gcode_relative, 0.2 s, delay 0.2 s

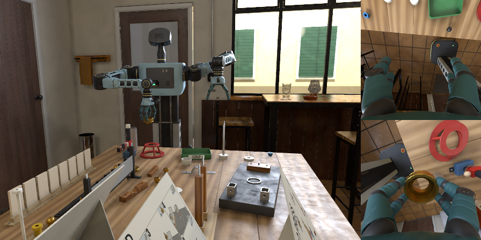R 319 -41 201, 0 -1 -100, 93 -36 0, 53, tips 19 -34 131, 19 35 131, -19 35 131, -19 -34 131. L 259 403 329, 0 0 -100, 0 -100 0, 112, tips 19 66 131, 19 -66 131, -19 -66 131, -19 66 131. Base. Camera 2046 404 514, -97 -13 -18, -13 99 -1

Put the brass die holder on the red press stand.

T1 G91 G1 X0.0 Y0.0 Z0.0 A0.0 B0.0 C0.0 S38.8
M100 (base) 9.0 25.5 -2.0
